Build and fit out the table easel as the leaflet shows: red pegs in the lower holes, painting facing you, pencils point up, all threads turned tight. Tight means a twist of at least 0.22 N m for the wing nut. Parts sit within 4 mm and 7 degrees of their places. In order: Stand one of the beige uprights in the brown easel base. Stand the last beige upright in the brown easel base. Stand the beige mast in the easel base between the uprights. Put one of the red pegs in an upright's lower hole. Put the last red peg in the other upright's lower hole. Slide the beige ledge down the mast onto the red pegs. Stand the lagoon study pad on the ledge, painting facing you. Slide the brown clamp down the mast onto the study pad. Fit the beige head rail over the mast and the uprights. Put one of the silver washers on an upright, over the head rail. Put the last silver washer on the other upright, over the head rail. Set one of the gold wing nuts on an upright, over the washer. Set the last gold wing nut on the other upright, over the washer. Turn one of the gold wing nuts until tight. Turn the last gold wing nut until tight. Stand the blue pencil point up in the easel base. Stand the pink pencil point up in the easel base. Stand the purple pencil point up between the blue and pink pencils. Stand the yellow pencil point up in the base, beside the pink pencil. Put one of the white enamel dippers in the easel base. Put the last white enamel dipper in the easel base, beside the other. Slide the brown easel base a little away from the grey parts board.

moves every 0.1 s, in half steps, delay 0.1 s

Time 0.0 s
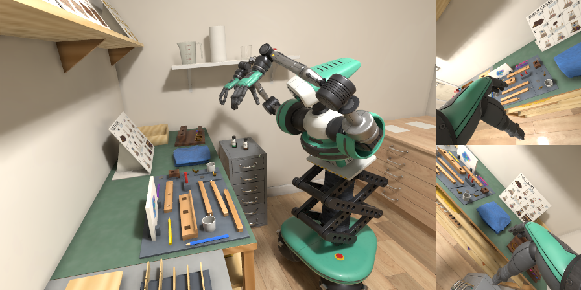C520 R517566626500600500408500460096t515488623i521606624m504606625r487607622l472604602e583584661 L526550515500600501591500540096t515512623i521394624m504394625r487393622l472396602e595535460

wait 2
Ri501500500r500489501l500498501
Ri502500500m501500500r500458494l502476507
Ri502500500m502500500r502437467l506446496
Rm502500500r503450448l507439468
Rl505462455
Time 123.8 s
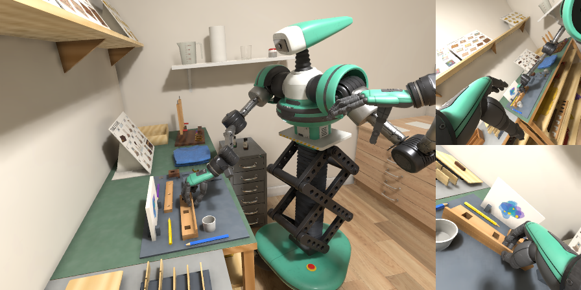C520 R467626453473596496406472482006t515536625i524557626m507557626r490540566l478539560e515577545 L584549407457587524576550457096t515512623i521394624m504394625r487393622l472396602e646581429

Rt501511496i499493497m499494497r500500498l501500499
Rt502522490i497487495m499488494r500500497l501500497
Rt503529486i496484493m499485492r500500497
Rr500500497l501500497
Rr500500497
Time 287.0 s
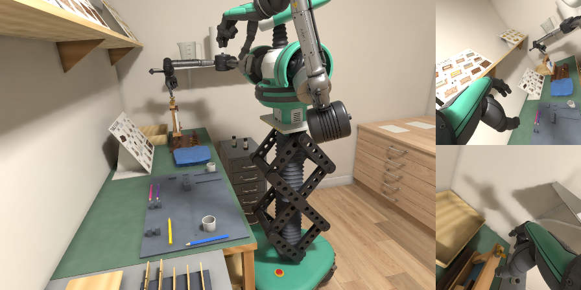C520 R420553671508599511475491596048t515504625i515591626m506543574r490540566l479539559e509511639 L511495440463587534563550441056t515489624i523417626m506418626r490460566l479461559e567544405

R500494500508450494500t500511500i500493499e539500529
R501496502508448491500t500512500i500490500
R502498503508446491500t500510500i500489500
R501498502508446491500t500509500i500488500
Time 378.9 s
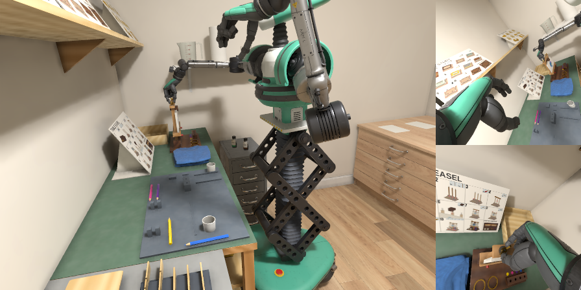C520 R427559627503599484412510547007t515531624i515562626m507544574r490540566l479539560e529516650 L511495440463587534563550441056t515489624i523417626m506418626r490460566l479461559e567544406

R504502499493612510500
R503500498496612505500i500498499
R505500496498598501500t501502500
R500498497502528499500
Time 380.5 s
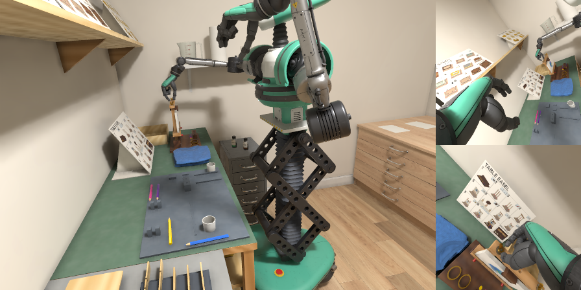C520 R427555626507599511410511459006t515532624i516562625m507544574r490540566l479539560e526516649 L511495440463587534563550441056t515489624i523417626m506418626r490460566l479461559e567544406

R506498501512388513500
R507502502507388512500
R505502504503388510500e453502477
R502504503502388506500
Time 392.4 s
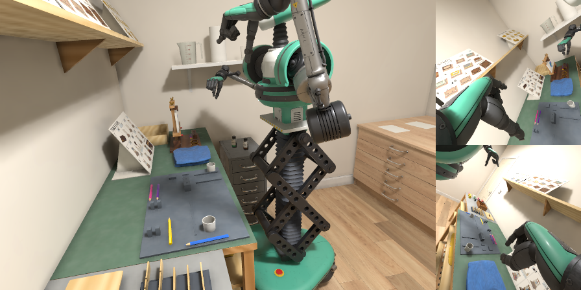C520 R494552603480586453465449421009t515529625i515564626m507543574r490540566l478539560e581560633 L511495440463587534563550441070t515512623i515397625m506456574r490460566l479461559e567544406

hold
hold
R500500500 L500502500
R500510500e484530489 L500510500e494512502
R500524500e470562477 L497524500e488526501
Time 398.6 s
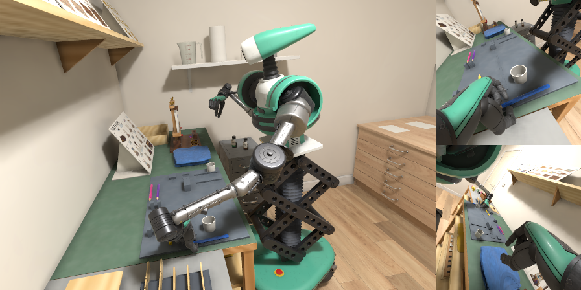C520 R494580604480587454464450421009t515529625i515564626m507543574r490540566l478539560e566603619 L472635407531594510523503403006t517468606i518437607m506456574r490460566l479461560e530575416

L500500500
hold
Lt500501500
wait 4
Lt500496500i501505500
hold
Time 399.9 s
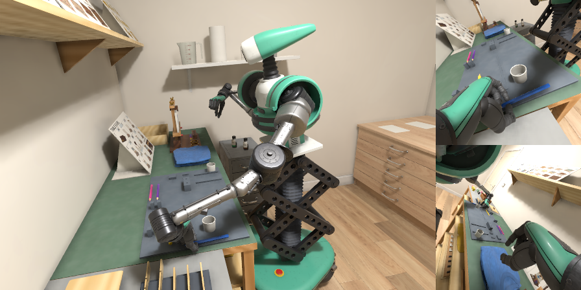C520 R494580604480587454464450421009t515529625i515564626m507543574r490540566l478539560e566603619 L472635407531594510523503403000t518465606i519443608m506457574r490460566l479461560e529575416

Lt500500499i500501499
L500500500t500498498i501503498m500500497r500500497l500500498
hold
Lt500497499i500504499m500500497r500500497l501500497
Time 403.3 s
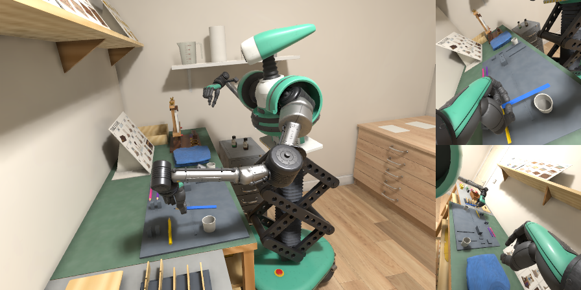C520 R486560596478588457453452426009t515529625i515564626m507543574r490540566l478539560e560594633 L463613426511599507519505402000t518464606i519445608m506456567r490459560l480462554e539575410

R457400449499520498500 L461446609496504545500
R459400445497522500500 L464446609496504548500
R461402441498524501500 L471446602496504548500
R466404438500526503500 L477448592493504545500
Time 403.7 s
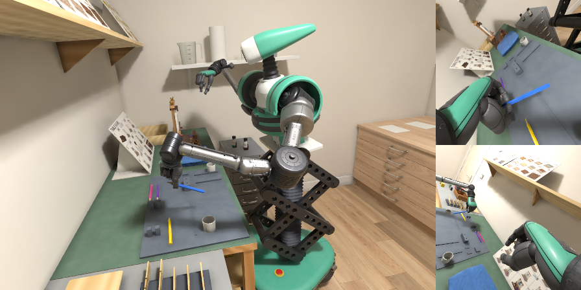C520 R476537585472588461441453435009t515529625i515564626m507543574r490540566l478539560e544574647 L453601450477597503514506401000t518464606i519445608m506456567r490459560l480462554e543576410

R473412433499526506500 L481454579496502538500
R478422434499526506500 L483462565497502530500
R486436441500522507500 L486474548499502518500
R492448449502518506500 L489482533498502511500
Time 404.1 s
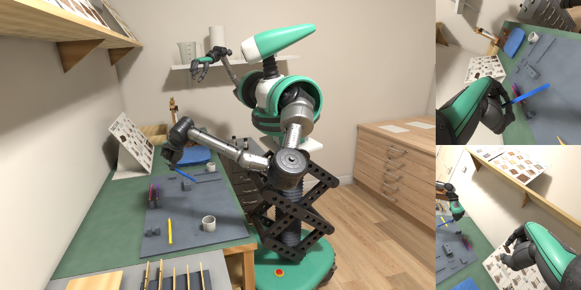C520 R472523573465588467433452444009t515529625i515564626m507543574r490540566l478539560e535558651 L449593463458591500512505401000t518464606i519445608m506456567r490459560l480462554e542578411

R494462462501512504500 L493492518
R495472476500508503500 L498496507
R497484490
hold
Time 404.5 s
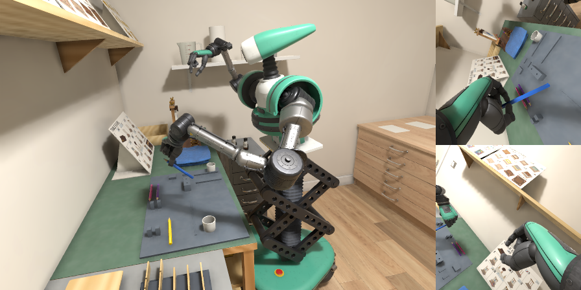C520 R470515566460587470430450449009t515529625i515564626m507543574r490540566l478539560e530543652 L448592466456590500511505401000t518464606i519445608m506456567r490459560l480462554e540578412

hold
hold
hold
hold
R500500500 B499498494
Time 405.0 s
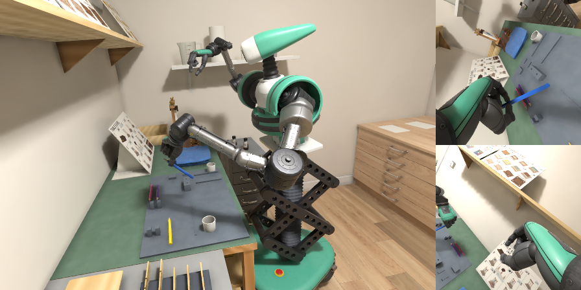C520 R470515566460587470430450449009t515529625i515564626m507543574r490540566l478539560e530543652 L448592466456590500511505401000t518464606i519445608m506456567r490459560l480462554e540578412

B498495484
B497492472
B496489460
B494486449
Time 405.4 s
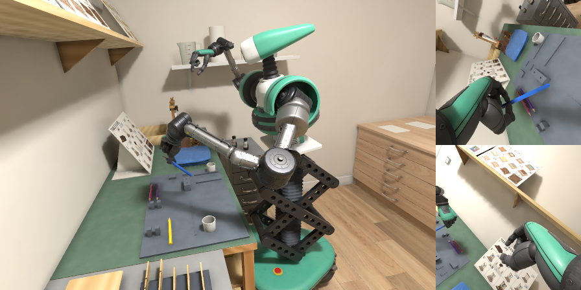C520 R474515576458587473427450454009t515529625i515564626m507543574r490540566l478539560e539543657 L444592477456590503504505400000t518464606i519445608m506456567r490459560l480462554e533578417

B492483440
B491480432
B490478424
B490477419
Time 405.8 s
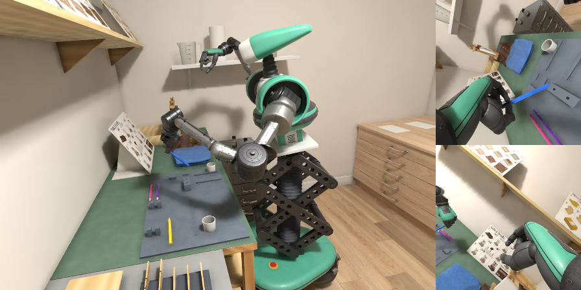C520 R486515601454587481419450468009t515529625i515564626m507543574r490540566l478539560e566543669 L439592510457590511486505401000t518464606i519445608m506456567r490459560l480462554e515578434

B489477416
B489476415
B489476415
B489477417
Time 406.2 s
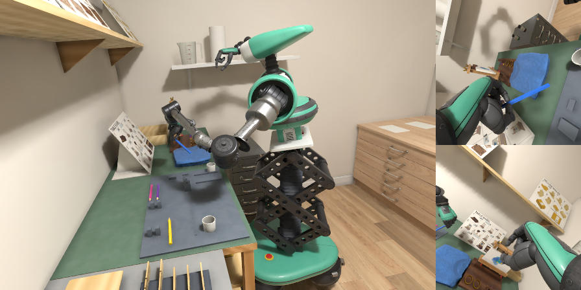C520 R509515629450587493414450488009t515529625i515564626m507543574r490540566l478539560e602543676 L442592551461590521463505407000t518464606i519445608m506456567r490459560l480462554e497578460

B490478421
B491480428
B492482436
B493484445
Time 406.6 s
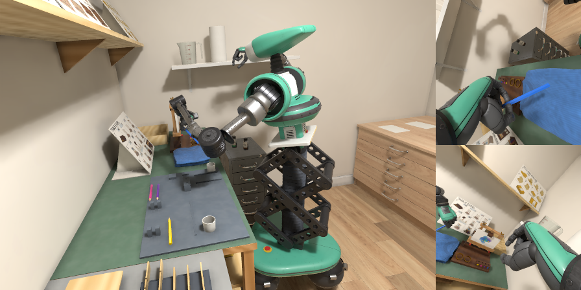C520 R533516649450586503414450506009t515529625i515564626m507543574r490540566l478539560e633543675 L452592586466590528445505417000t518464606i519445608m506456567r490459560l480462554e487578485

B495487455
B496490466
B497494478
B499497490
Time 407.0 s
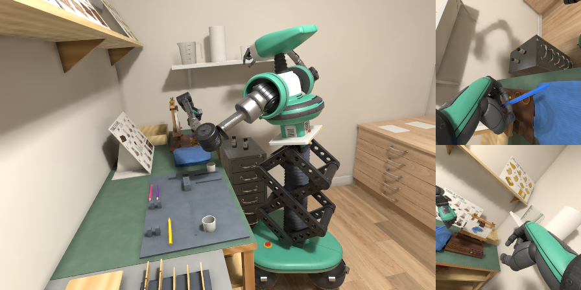C520 R547515656450586508415450515009t515529625i515564626m507543574r490540566l478539560e649543672 L459591602469590531437505423000t518464606i519445608m506456567r490459560l480462554e484578498

hold
hold
hold
hold
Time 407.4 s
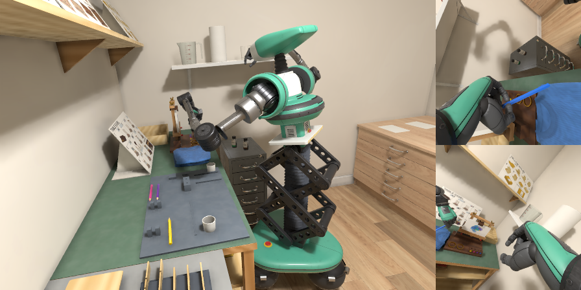C520 R547515656451587508415450515009t515529625i515564626m507543574r490540566l478539560e650543672 L459592603469590532436505423000t518464606i519445608m506456567r490459560l480462554e484578498

hold
hold
hold
L496496511504500505500
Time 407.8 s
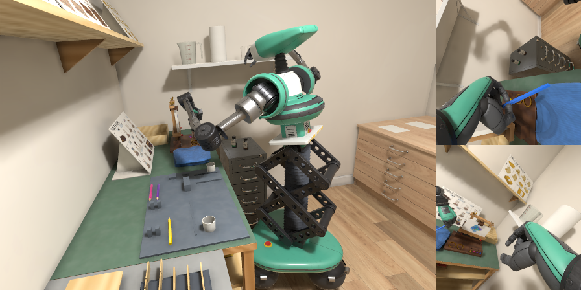C520 R547515656451587508415450515009t515529625i515564626m507543574r490540566l478539560e650543672 L459592603469590532436505423000t518464606i519445608m506456567r490459560l480462554e484578498

L489492526506500508500
L483494548511502514500
L479500568515502516500
L475506594520502523500
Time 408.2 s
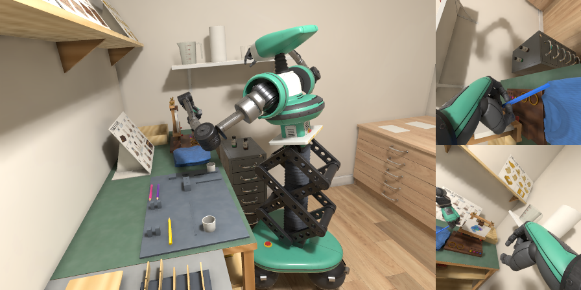C520 R547515656451587508415450515009t515529625i515564626m507543574r490540566l478539560e650543672 L456591609463586536435505424000t518464606i519445608m506456567r490459560l480462554e484579502

L475508614522502526500
L478506624523502528500
L480504627523502528500
L484504626522502529500
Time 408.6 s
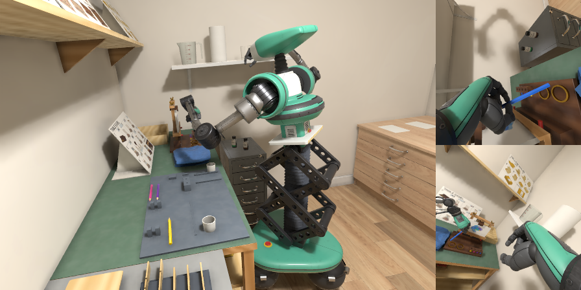C520 R547515656451587508415450515009t515529625i515564626m507543574r490540566l478539560e650543672 L450591635449570550433504426000t518464606i519445608m506456567r490459560l480462554e483584521

L488504628522502529500
L493502628524502529500
L494502626524504529500
L497502620522504526500
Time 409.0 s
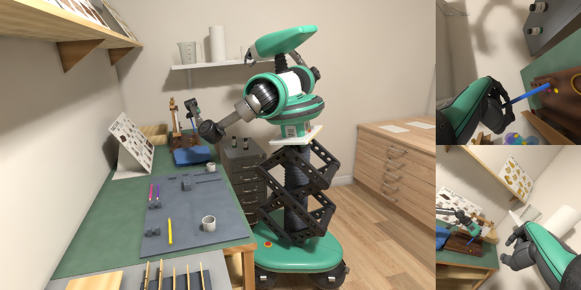C520 R547515656451587509415450515009t515529625i515564626m507543574r490540566l478539560e650543672 L447592661438552560431502427000t518464606i519445608m506456567r490459560l480462554e487584540

L499504613521502524500
L501506594518500521500
L502512576513500518500
L501514552510502513500
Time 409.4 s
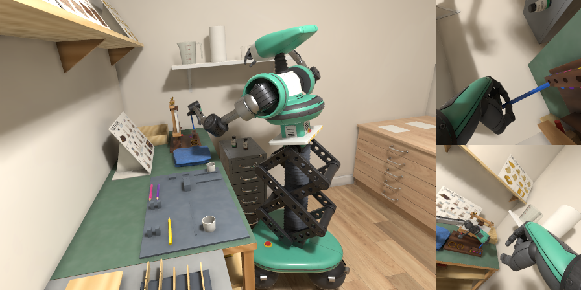C520 R547515656451587508415450515009t515529625i515564626m507543574r490540566l478539560e650543672 L446592681433535565430500428000t518464606i519445608m506456567r490459560l480462554e492581556

L501516532508502507500
L501512514
hold
L500500500
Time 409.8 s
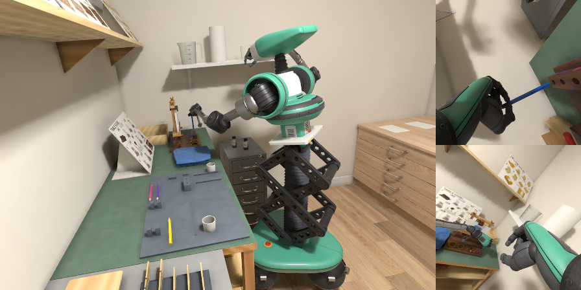C520 R547515656451587508415450515009t515529625i515564626m507543574r490540566l478539560e650543672 L447595686432531567430500429000t518464606i519445608m506456567r490459560l480462554e495580561

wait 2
L499502498
L499506498501500502500
L500508497
L502508499501500502500
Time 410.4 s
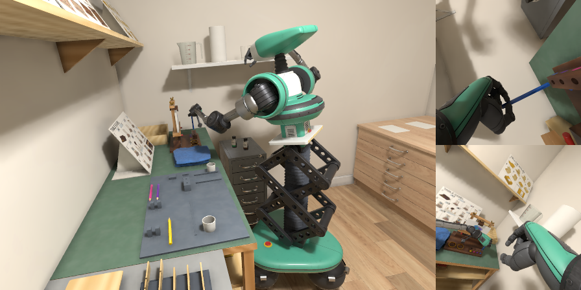C520 R547515656451587508415450515009t515529625i515564626m507543574r490540566l478539560e650543672 L446595686432531567430500429000t518464606i519445608m506456567r490459560l480462554e495580561

L500506497501500502500
L500506497501500502500
L500506497
L502506499
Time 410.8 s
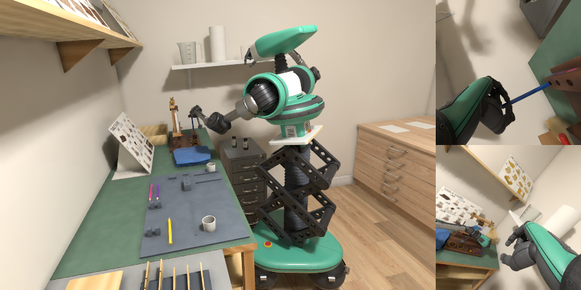C520 R547515656451587508415450515009t515529625i515564626m507543574r490540566l478539560e650543672 L446597685432529567430500429000t518464606i519445608m506456567r490459560l480462554e496581560

L500506500
L500506500
L500508500
L500510500
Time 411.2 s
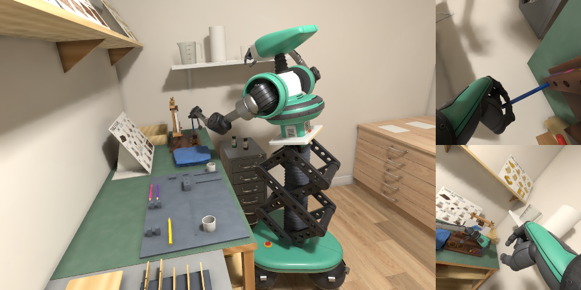C520 R547515656451587508415450515009t515529625i515564626m507543574r490540566l478539560e650543672 L446598685432529567430500429000t518464606i519445608m506456567r490459560l480462554e496582560

L500512500
L500512500
L502512499
L500510500
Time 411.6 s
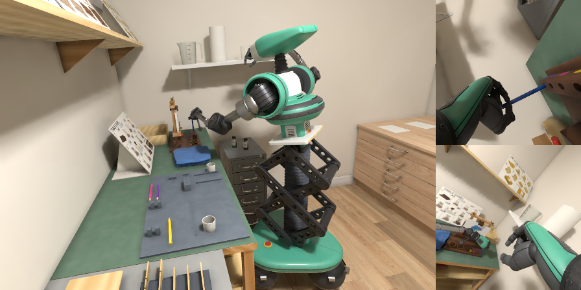C520 R547515656451587508415450515009t515529625i515564626m507543574r490540566l478539560e650543672 L446601685432530567430500429000t518464606i519445608m506456567r490459560l480462554e497582561

L500510500
L500510500
L500512500
L500512500
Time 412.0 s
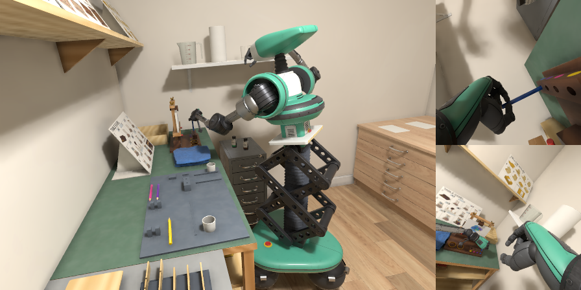C520 R547515656451587508415450515009t515529625i515564626m507543574r490540566l478539560e650543672 L446603685432529567430500429000t518464606i519445608m506456567r490459560l480462554e497583561

L502508499
L502504499
hold
L500500500
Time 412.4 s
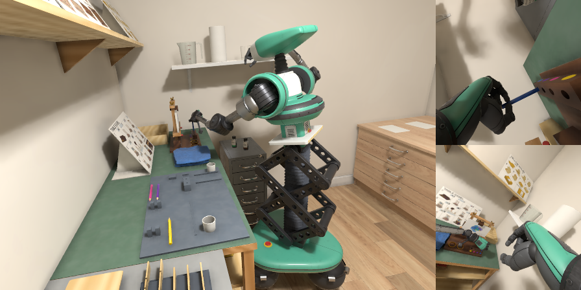C520 R547515656451587508415450515009t515529625i515564626m507543574r490540566l478539560e650543672 L447605685432529567430500429000t518464606i519445608m506456567r490459560l480462554e498583561

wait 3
Lt500499499i500501499
Lt501500500i500501500
Lt500501500i500499500
Lt500502500i500498500
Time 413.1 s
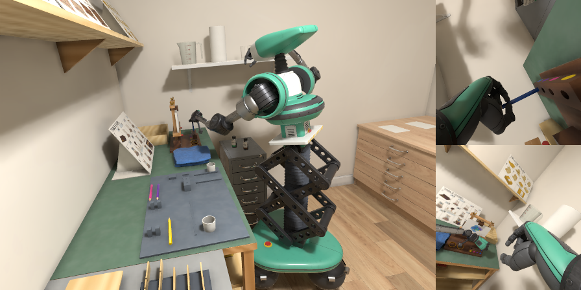C520 R547515656451587508415450515009t515529625i515564626m507543574r490540566l478539560e650543672 L447605685432529567430500429000t518464606i519444608m506456567r490459560l480462554e498583561

Lt500503501i500497500
Lt500505500i499494500m500500502r500500502l500500501
Lt500503500m500500504r500501504l500500502
Lm500500505r500501505l500499504
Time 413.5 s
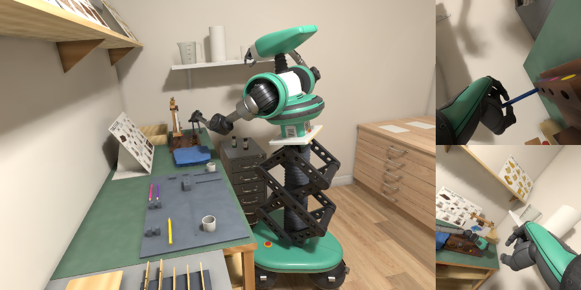C520 R547515656451587508415450515009t515529625i515564626m507543574r490540566l478539560e650543672 L447605685432529567430500429005t518468606i518440608m506457568r490459561l479462555e498583561

Lm500500502r500501503
Lm500500502r500500502l500499503
L502498496m500500502
L508496491r500500501
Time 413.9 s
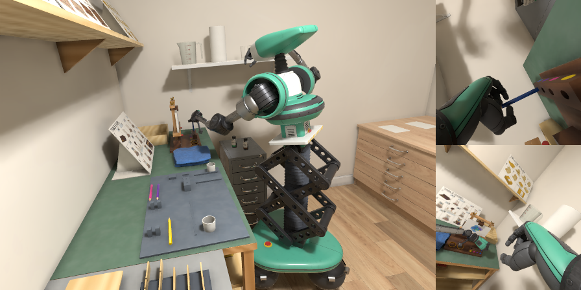C520 R547515656451587508415450515009t515529625i515564626m507543574r490540566l478539560e650543672 L447605685432529567430500429006t518469606i518437608m506457572r490460565l479461559e498583561

L515492484m500500502
L523488478
L528486471
L532488469
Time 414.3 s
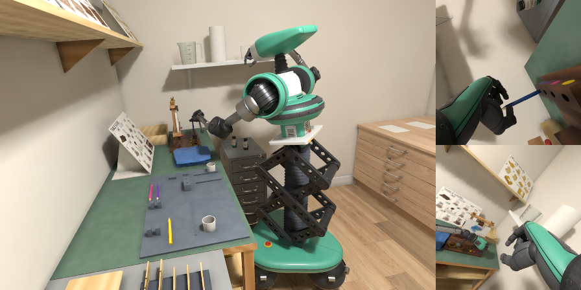C520 R547515656451587508415450515009t515529625i515564626m507543574r490540566l478539560e650543672 L451603681432529567430500429006t518469606i518437608m506457574r490460566l479461560e496587554

L528488471
L522490476
L514492485
L507496492
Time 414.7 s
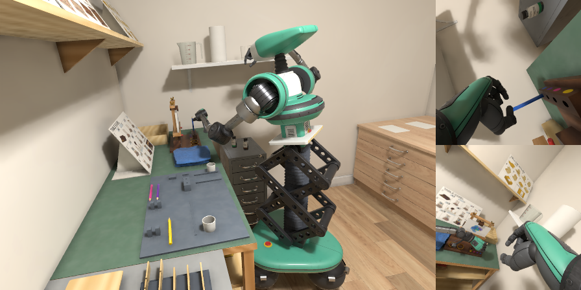C520 R547515656451587508415450515009t515529625i515564626m507543574r490540566l478539560e650543672 L456601676432530567430500429006t518469606i518437608m506457574r490460566l479461560e496592548

hold
hold
hold
L509494488t499505500i499495499
L515488474500498497500t499510501i499489499
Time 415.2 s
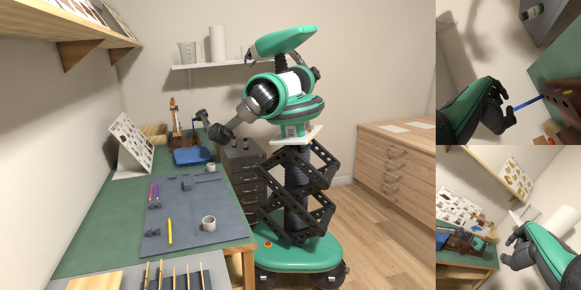C520 R547515656451587508415450515009t515529625i515564626m507543574r490540566l478539560e650543672 L456601676432529567430500429006t518469606i518437608m506457574r490460566l479461560e496592548

L520482450498496494500t497513502i498485501
L515476429495494486500t497515508i498483509
L499472406495490476500t498516514i499486516
L481472387493486468500t500513514
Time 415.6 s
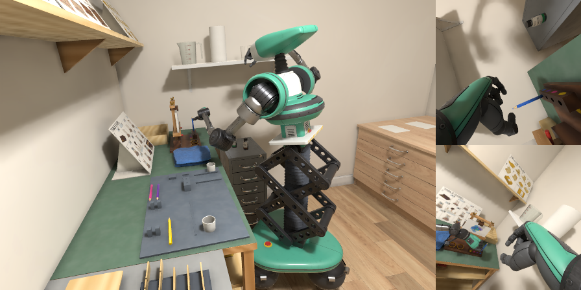C520 R547515656451587508415450515009t515529625i515564626m507543574r490540566l478539560e650543672 L460597665432535565432503427032t515485612i515418614m506457574r490460566l479461560e497596540

L466474378494484462500i500495506
L456478378495480459500
L452482379498478457500
L449484378499476458500
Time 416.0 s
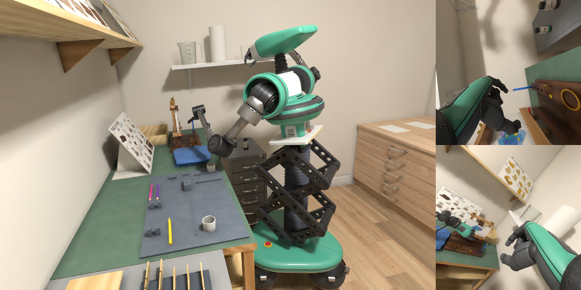C520 R547515656451587508415450515009t515529625i515564626m507543574r490540566l478539560e650543672 L453593640437554555444517419046t515495624i515411624m506457574r490460566l479461560e496599524

L449488378502474459500
L448490379503472458500e512498426
L449492378506470458500e519498428
L451494377507468460500e523498428
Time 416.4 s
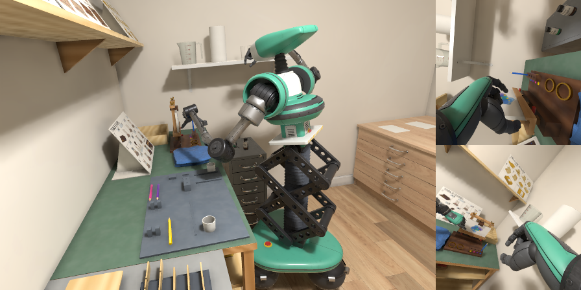C520 R547515656451587508415450515009t515529625i515564626m507543574r490540566l478539560e650543672 L443591613447571546470535411046t515495624i515411624m506457574r490460566l479461560e498598504

L452498376509466461500
L455500376510464463500
L458500374511460464500
L461504374511458464500e544502445
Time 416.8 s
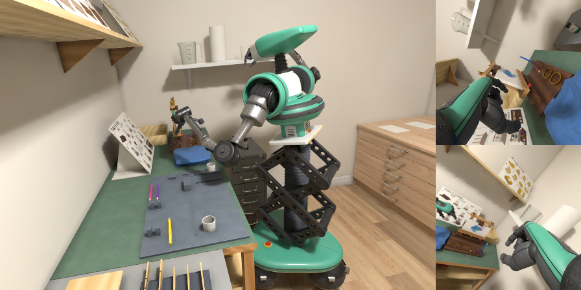C520 R547515656451587508415450515009t515529625i515564626m507543574r490540566l478539560e650543672 L436591591455580540497544410046t515495624i515411624m506457574r490460566l479461560e503597493

L466506373509456466500e548506454
L470510376508454467500e550508463
L474510375506452468500e549508466
L478512377506450471500
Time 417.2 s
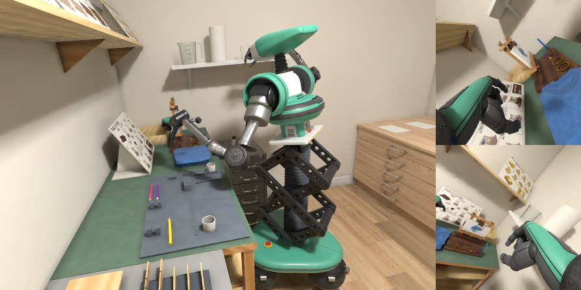C520 R547515656451587508415450515009t515529625i515564626m507543574r490540566l478539560e650543672 L430593565463586534534547418046t515495624i515410624m506457574r490460566l479461560e512598483

L480514380503450470500
L484518382501450472500
L488520384498450471500
L492522389498450471500
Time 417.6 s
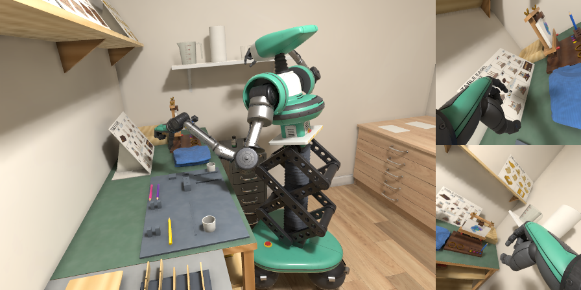C520 R547515656451587508415450515009t515529625i515564626m507543574r490540566l478539560e650543672 L427596538472593524571537440046t515495624i515410624m506457574r490460566l479461560e523600478

L494522392496450471500
L498526394493450470500
L504530398492450469500
L506532401491452467500
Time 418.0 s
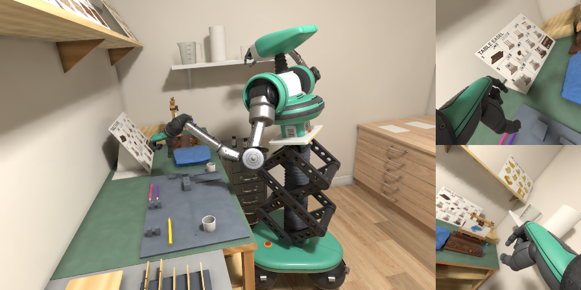C520 R547515656451587508415450515009t515529625i515564626m507543574r490540566l478539560e650543672 L427601519483597515591522464046t515495624i515410624m506457574r490460566l479461560e526599476

L507538405488454467500
L507542410487456465500
L510548420488458464500
L512550429489462466500
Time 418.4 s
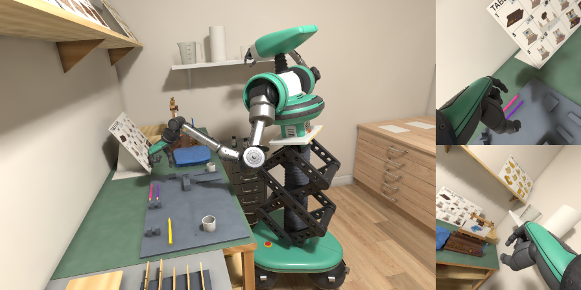C520 R547515656451587508415450515009t515529625i515564626m507543574r490540566l478539560e650543672 L430610499505600506600495497046t515495624i515410624m506457574r490460566l479461560e525596473

L511552444491470472500
L509550461493476478500
L503544478497482482500
L502536489499488488500
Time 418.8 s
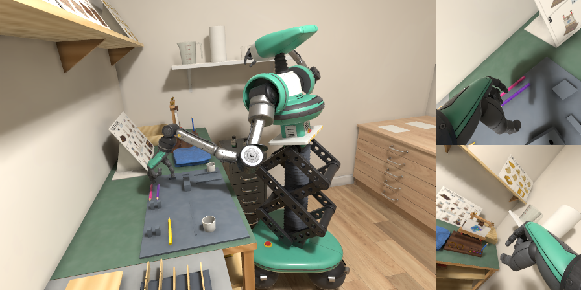C520 R547515656451587508415450515009t515529625i515564626m507543574r490540566l478539560e650543672 L433620490522598504596478515046t515495624i515410624m506457574r490460566l479461560e523595472

L500520497
hold
L500500500500500500500
hold
L500500500
